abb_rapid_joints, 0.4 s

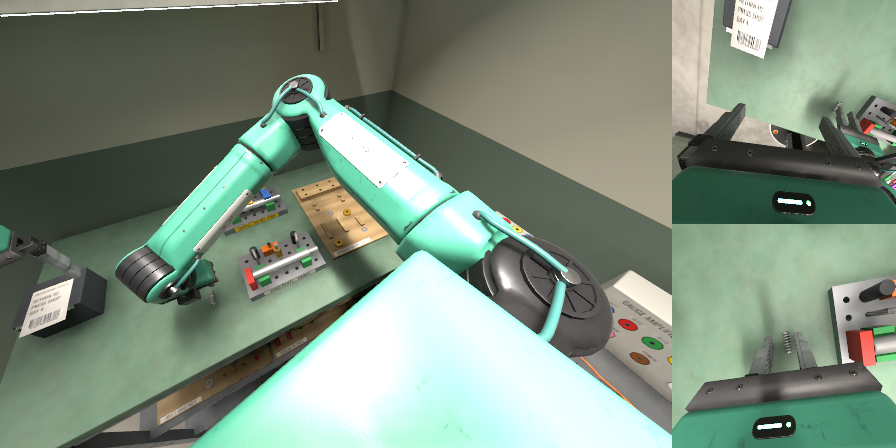R joints 100 7 -114 107 -110 75 -63, 522 43 928, 38 -8 -92, -20 -98 1, 31. L joints 98 49 -87 105 -83 97 -123, 566 239 1093, 0 0 -100, 0 -100 0, 110. Torso joints 656. Base. Head -40 48. Camera 116 -49 1445, 51 -43 -75, -64 -77 0
T_ROB_R: MoveAbsJ [99.5,6.6,-113.9,107.2,-109.6,75.0,-62.9], vmax, fine, tool0;
T_ROB_R: g_MoveTo 31.4;
T_ROB_L: MoveAbsJ [97.9,48.5,-87.1,105.4,-82.7,97.0,-122.6], vmax, fine, tool0;
T_ROB_L: g_MoveTo 110.0;
Set_torso [656.4];
Set_base [0.0,0.0,0.0];
Set_head [-39.8,48.3];

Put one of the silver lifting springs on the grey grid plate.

T_ROB_R: MoveAbsJ [99.8,0.2,-120.0,111.4,-123.8,82.3,-48.0], vmax, fine, tool0;
T_ROB_L: MoveAbsJ [97.9,48.4,-87.2,105.3,-82.7,97.0,-122.5], vmax, fine, tool0;
Set_base [0.0,0.1,0.0];
